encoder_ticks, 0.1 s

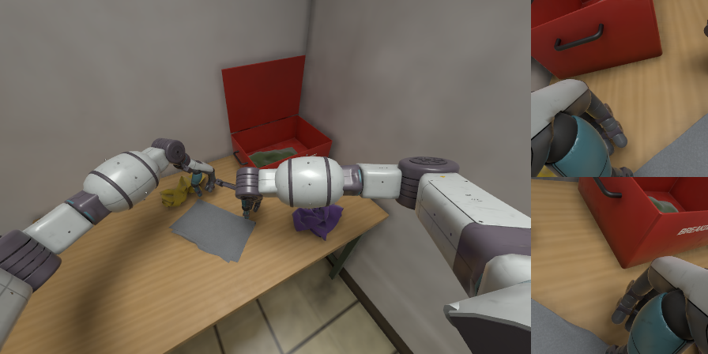R joints 70 36 -89 108 38 -86 112, 600 -57 871, -12 20 -97, 82 -53 -21, 29, tips 21 33 153, 30 82 154, 6 83 154. L joints 63 31 -64 75 69 -65 -12, 748 120 871, -21 12 -97, -64 74 23, 27, tips 21 -35 153, 30 -82 154, 6 -82 154. Torso joints 563. Base. Head -12 45. Camera 114 -17 1546, 69 -15 -71, -21 -98 0
2845,2461,1034,3280,2484,1074,3321,29,21,33,153,30,82,154,6,83,154,2768,2406,1321,2902,2836,1304,1911,27,21,-35,153,30,-82,154,6,-82,154,563,0,0,2048,1910,2560

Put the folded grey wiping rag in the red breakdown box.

2857,2456,1025,3300,2452,1037,3334,38,22,28,153,30,88,154,6,88,154,2757,2424,1340,2930,2843,1333,1907,36,21,-29,153,30,-88,154,6,-88,154,563,0,0,2048,1910,2560
